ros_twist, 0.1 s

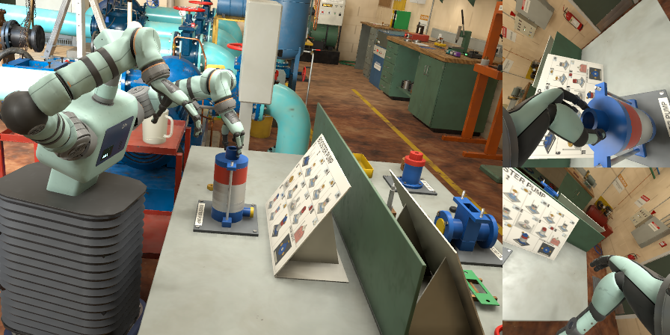R 469 -332 356, -1 0 -100, 97 -26 -1, 81, tips 13 -23 96, 18 100 97, 3 101 98. L 542 -45 225, 1 21 -98, -84 53 10, 24, tips 18 -15 105, 17 -64 106, 6 -38 53. Base. Camera 850 -1354 690, -17 92 -36, 97 22 10

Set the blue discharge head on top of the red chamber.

right_twist: {linear: {x: 0.000, y: 0.000, z: 0.000}, angular: {x: 0.00, y: 0.00, z: 0.00}}
right_gripper: {position: 0.081}
right_thumb: {thumb_x: 0.000, thumb_y: 0.000, thumb_z: 0.000}
right_index: {index_x: 0.000, index_y: 0.000, index_z: 0.000}
right_middle: {middle_x: 0.000, middle_y: 0.000, middle_z: 0.000}
left_twist: {linear: {x: 0.000, y: 0.000, z: 0.000}, angular: {x: 0.00, y: 0.00, z: 0.00}}
left_gripper: {position: 0.030}
left_thumb: {thumb_x: -0.010, thumb_y: 0.048, thumb_z: 0.000}
left_index: {index_x: -0.008, index_y: -0.045, index_z: 0.000}
left_middle: {middle_x: 0.000, middle_y: 0.005, middle_z: 0.020}
cmd_vel: {linear: {x: 0.000, y: 0.000}, angular: {z: 0.00}}
